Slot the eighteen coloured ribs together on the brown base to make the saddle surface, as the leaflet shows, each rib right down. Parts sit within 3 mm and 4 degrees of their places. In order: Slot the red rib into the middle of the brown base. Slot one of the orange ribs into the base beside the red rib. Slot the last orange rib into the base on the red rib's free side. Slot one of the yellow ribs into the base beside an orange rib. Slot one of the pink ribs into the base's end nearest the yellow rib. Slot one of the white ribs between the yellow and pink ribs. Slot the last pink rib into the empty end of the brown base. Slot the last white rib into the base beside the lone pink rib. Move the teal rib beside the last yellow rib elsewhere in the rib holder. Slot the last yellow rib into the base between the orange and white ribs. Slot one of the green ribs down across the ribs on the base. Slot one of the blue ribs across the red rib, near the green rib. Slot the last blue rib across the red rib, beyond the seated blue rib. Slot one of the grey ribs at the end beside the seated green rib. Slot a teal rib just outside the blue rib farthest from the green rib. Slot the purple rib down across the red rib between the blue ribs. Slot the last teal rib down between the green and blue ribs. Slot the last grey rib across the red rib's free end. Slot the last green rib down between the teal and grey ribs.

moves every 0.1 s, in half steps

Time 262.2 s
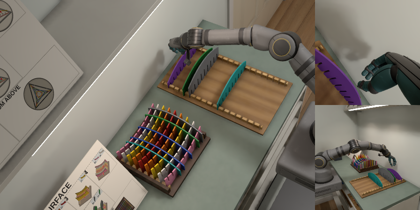C555 R476829535512595527416495554013t512527605i517552605m504552606e564767478

R501542504500502500500e494524507
R500518500
hold
hold
R500510500
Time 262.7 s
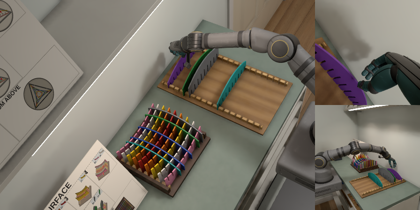C555 R476833535512595527416495554013t512527605i517552605m504552606e563770479

R500522500
R500532500
R500534500
R500530500
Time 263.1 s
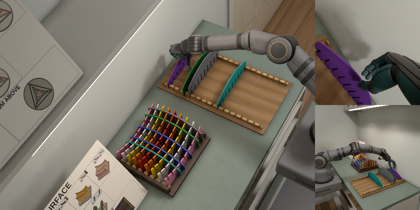C555 R476838535512595527416495554013t512527605i517552605m504552606e563772479

R502522500
R502514500
hold
hold
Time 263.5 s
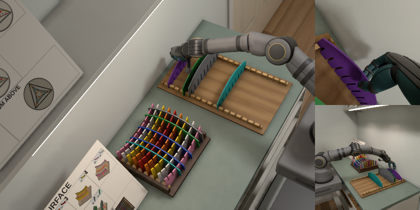C555 R476841535512595527416495554013t512527605i517552605m504552606e562773479

Rt500504500i500498501m500496500
Rt500506500i500496501m500494500
Ri500495500m500494499
Rt500506499i500493499m500494499
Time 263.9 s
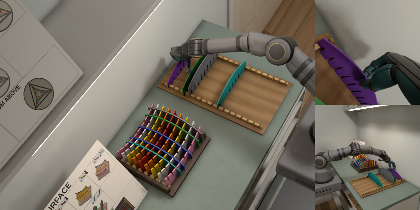C555 R476841535512595527416495554004t513531605i517549606m504547606e562773479

Rt500505500i500493500m500494500
Rt500503499i500498499m500499499
Rt501507497i500497498m500499498
Rt501512495i500495497m500498497
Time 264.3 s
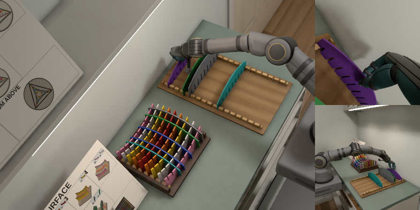C555 R476841535512595527416495554001t513532605i518546605m504546605e562773479

Rm500496498
hold
R500496502i499494497
R500482500502500498500
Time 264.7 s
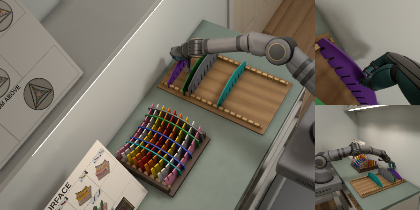C555 R476841535512595527416495554000t513534604i518546605m504546605e562773479

R502464500i499494498
R502438498502500498500
R502416500
R500392500
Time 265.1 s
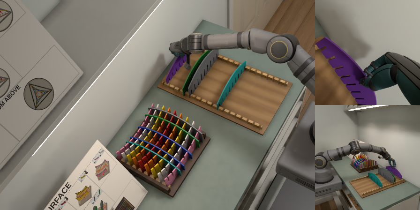C555 R476832535513595529416495554000t513534604i517546605m504546605e563769478

R500376500
R499370494500498498500e511466488
R499376485500494498500
R494402464502482498500
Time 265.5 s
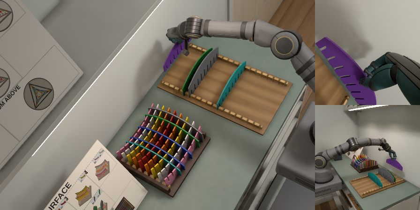C555 R476810534513595529415495553000t513534604i517546605m504546605e565763476

R491432441502472500500
R487464421500464500500
R483486410500460500500
R482498406498458500500
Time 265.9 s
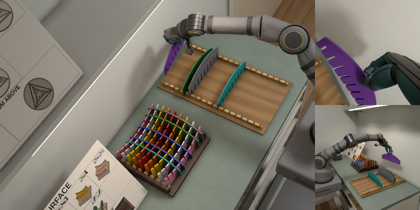C555 R473802522507595532407495535000t513534604i517546605m504546605e570755475

R482502404498456500500
R482502404498456500500e523490507
R482502406500456500500
R482502406500456500500
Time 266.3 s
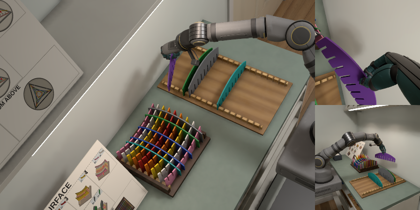C555 R470802505499595533401495509000t513534604i517546605m504546605e574752476

R482502406498456500500
R482502406498456500500
R482502406498456502500
R482502406500456502500
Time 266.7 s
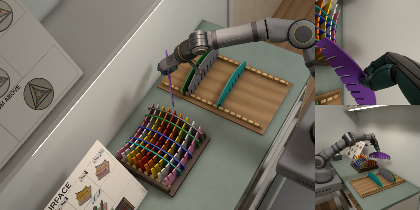C555 R466803488490595531402495483000t513534604i517546605m504546605e574752476

R483502408500456500500e490522510
R483502408500456500500
R481500408498456500500
R482500406498456500500
